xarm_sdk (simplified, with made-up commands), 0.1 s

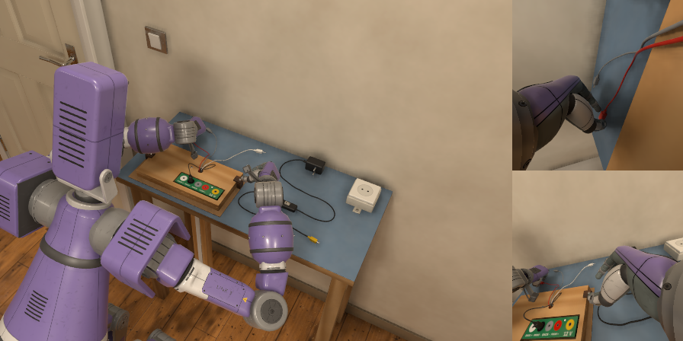R 515 -217 145, 19 74 -65, 97 -24 0, 20, tips 15 23 124, 15 71 125, 7 43 74, -10 40 66. L 677 130 19, 16 65 -74, -97 24 0, 9, tips 15 -29 125, 15 -62 126, 6 -44 74, -10 -41 66. Base. Camera -382 -677 1202, 62 31 -72, 47 -88 3
right.set_servo_cartesian([514.9, -217.1, 144.5, 179.9, -49.5, 75.9])
right.set_gripper_position(173)
right.move_thumb(14.8, 22.7, 124.4)
right.move_index(15.2, 71.2, 125.4)
right.move_middle(6.6, 43.2, 74.2)
right.move_ring(-10.1, 40.1, 65.9)
left.set_servo_cartesian([676.5, 130.0, 18.9, -179.8, 41.9, -103.9])
left.set_gripper_position(84)
left.move_thumb(14.8, -28.6, 124.7)
left.move_index(15.3, -62.3, 126.0)
left.move_middle(6.1, -43.7, 74.4)
left.move_ring(-10.1, -40.5, 66.1)
base.move(0.0, 0.0, 0.0)

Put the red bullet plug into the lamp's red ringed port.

right.set_servo_cartesian([515.0, -217.5, 144.5, 179.9, -49.5, 75.9])
right.set_gripper_position(171)
right.move_thumb(14.8, 22.4, 124.3)
right.move_index(15.2, 70.9, 125.4)
right.move_middle(6.6, 43.3, 74.4)
right.move_ring(-10.2, 40.0, 65.7)
left.set_servo_cartesian([676.4, 130.0, 14.9, -180.0, 42.3, -104.1])
left.set_gripper_position(17)
left.move_thumb(14.8, -34.0, 124.7)
left.move_index(15.8, -55.3, 126.0)
left.move_middle(6.1, -43.7, 74.5)
left.move_ring(-9.8, -40.6, 66.6)
base.move(-0.1, 0.0, 0.0)
